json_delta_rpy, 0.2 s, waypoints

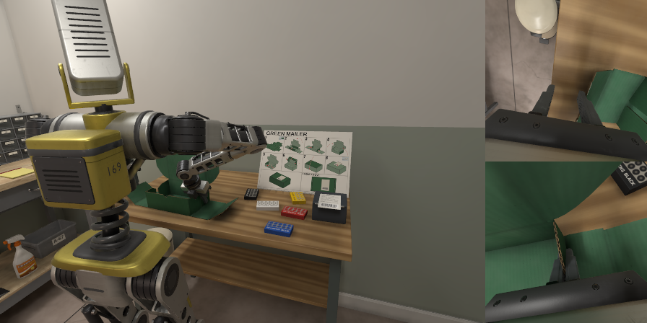R 414 -93 25, 51 -10 -85, -18 -98 0, 2. L 486 306 46, -2 -8 -100, -20 -98 8, 44. Base. Camera -550 -502 519, 93 22 -30, 22 -98 -5

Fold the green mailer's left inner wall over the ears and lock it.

{"right": {"position": {"x": 0.5, "y": 0.1, "z": -1.7}, "rotation": {"roll": -0.2, "pitch": -0.3, "yaw": 0.1}, "grip": 0.00}, "left": {"position": {"x": -7.4, "y": -33.7, "z": 14.7}, "rotation": {"roll": -8.8, "pitch": 2.2, "yaw": -0.2}, "grip": 0.41}}
